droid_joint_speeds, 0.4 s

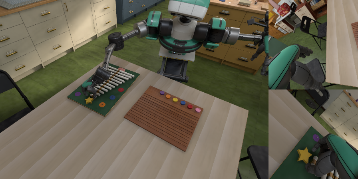R joints 95 45 -76 59 45 -102 107, 643 -470 52, 1 -1 -100, -13 -99 0, 24, tips 15 20 124, 15 74 126, 6 43 74, -10 40 66, -21 39 59. L joints 116 86 -58 119 86 -99 40, 454 367 318, 0 0 -100, -98 -18 0, 96, tips 15 12 123, 21 -106 124, 4 -106 125, -13 -107 122, -28 -104 102. Torso joints 129. Base. Camera 1214 -52 760, -69 -17 -70, -26 97 2

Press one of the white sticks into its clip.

[-0.12, 0.59, 0.05, 0.98, 0.02, 0.19, -0.26, 0.75, 0.000, 0.000, 0.000, 0.000, 0.000, 0.000, 0.000, 0.000, 0.000, 0.000, 0.000, 0.000, 0.000, 0.000, 0.000, 0.00, 0.00, 0.00, 0.00, 0.00, 0.00, 0.00, 0.00, 0.000, 0.000, 0.000, 0.000, 0.000, 0.000, 0.000, 0.000, 0.000, 0.000, 0.000, 0.000, 0.000, 0.000, 0.000, -0.001, 0.000, 0.000, 0.000]
